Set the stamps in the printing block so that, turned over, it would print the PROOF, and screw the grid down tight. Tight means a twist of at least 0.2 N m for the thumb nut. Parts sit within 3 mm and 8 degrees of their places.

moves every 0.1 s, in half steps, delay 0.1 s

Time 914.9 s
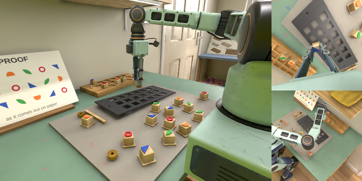C521 R503550435499600499543499410024e587491407

R494498605503466501500e457502512
R477500602503466501500e435496515
R464502601504466499500e418494514
R453500599504466499500e406500510
R451504591506470501500e395498508
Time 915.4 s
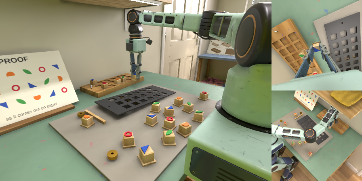C521 R497550463499600498569499428024e567491411

R452510576506478501500e399498501
R460512558506488501500e413506496
R474510537
R485510517504498499500
hold
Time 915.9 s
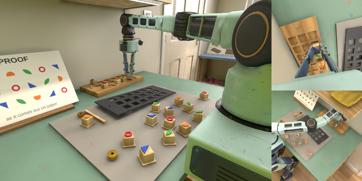C521 R489553477499600499577500436024e547492411

hold
R498500501
R498500501
hold
hold
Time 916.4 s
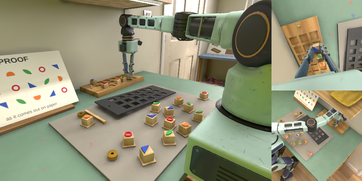C521 R489553477499600500577501436024e547491411

hold
R500506500
R499512498
R499514498
R500512500
R500512500
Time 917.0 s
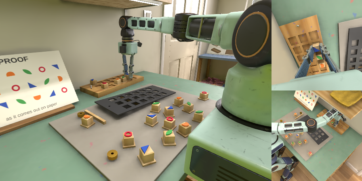C521 R489556477499600500577501436024e547493411

R500512500
hold
hold
R500502500500500500510
R500502500500500500508
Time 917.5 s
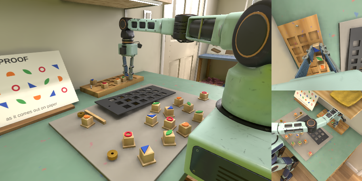C521 R489557477499600500577501436024e547493411

hold
hold
R500498500
R500484500
R500470500
